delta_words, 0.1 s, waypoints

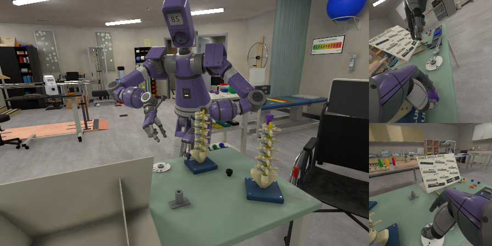R -118 321 872, 52 82 -24, -42 0 -91, 28, tips 15 17 125, 15 76 125, 6 43 74, -10 40 66. L 11 438 938, 0 100 0, 64 0 77, 20, tips 15 -29 124, 24 -64 125, 6 -64 125, -10 -40 63. Base. Camera 473, -1 28 96, 100 2 0

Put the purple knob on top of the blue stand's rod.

R right 0 open 1t500500500i500499500m500500500r500501500 L right 0 cw 1 close 14t501488497i499506499m500505498r500500498 B500500500
